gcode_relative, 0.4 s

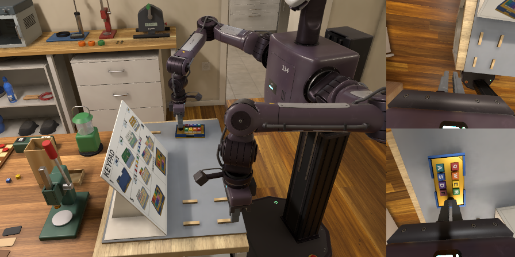R 442 -267 60, 0 0 -100, 28 96 0, 7. L 449 386 190, 0 0 -100, -18 -98 0, 10. Base. Camera 668 855 800, -20 -81 -56, -96 26 -3

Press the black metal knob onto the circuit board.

T1 G91 G1 X-2.3 Y-1.1 Z42.7 A0.3 B0.0 C0.1 S46.7
T2 G91 G1 X1.3 Y-0.6 Z-0.4 A0.0 B0.0 C0.0 S9.8
M100 (base) 0.1 0.1 0.0
